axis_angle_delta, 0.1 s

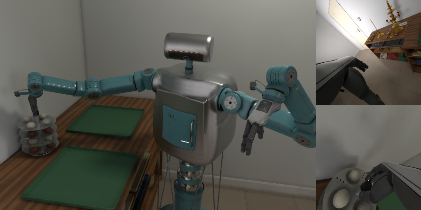R 518 -648 227, 0 0 -100, -38 -93 0, 34, tips 15 22 124, 21 72 125, 4 72 126. L 359 441 401, 0 0 -100, -100 0 0, 96, tips 15 12 123, 21 -106 124, 4 -106 125. Base. Camera 1150 708 841, -71 -59 -38, -65 76 2

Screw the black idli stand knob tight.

right position: -0.1 0.0 0.0; rotation: 0.00 0.00 1.00 23.0; gripper: 3.3; thumb: 0.0 0.0 0.0; index: 0.0 0.0 0.0; middle: 0.0 0.0 0.0
left position: 0.0 0.0 0.0
base: 0.0 0.0 0.0
